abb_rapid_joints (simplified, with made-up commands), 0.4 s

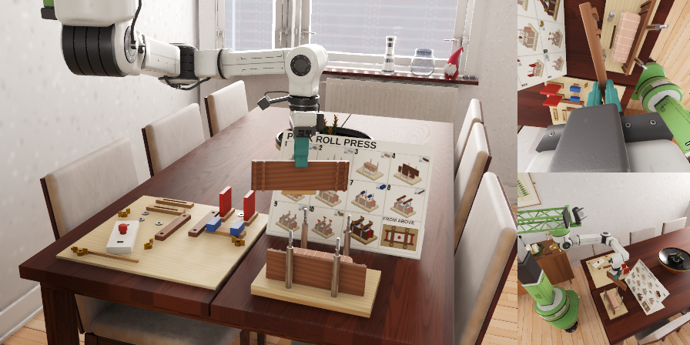R joints -27 76 86 104 -76 -97 -24, 723 -193 287, 1 1 -100, -79 -61 -1, 11. Torso joints 519. Base. Camera -343 -820 694, 77 54 -33, 58 -82 2
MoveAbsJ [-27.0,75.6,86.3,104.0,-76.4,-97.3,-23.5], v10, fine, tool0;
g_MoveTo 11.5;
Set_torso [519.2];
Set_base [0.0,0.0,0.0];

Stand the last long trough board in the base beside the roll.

MoveAbsJ [-16.6,75.2,88.2,96.3,-75.0,-93.2,-6.0], v200, fine, tool0;
g_MoveTo 0.5;
